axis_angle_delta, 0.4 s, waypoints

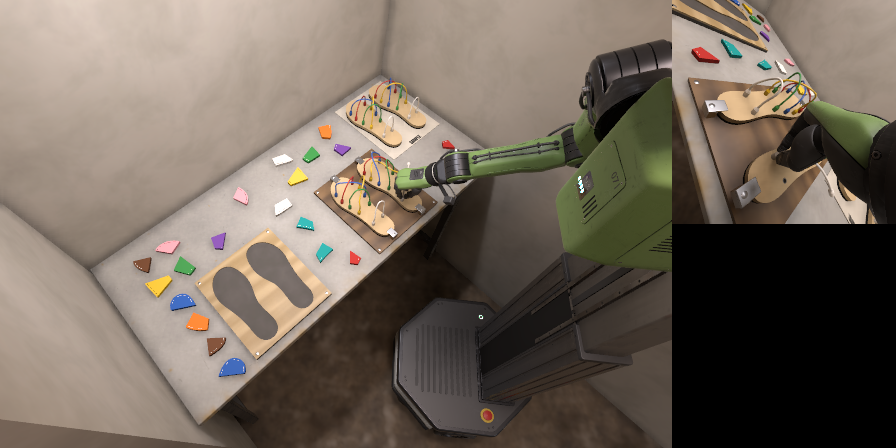R 332 -330 50, 4 -14 -99, 99 -10 6, 0, tips 13 39 124, 17 54 126, 6 44 66, -10 42 59. Base. Camera 468 384 1105, 5 -49 -87, -99 -11 1

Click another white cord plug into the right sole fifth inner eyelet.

position: 0.1 -0.1 0.4; rotation: -0.39 0.85 -0.35 0.5; thumb: 0.2 0.4 -0.1; index: 0.0 -0.6 -0.2; middle: 0.0 0.0 0.2; ring: 0.0 -0.1 0.2
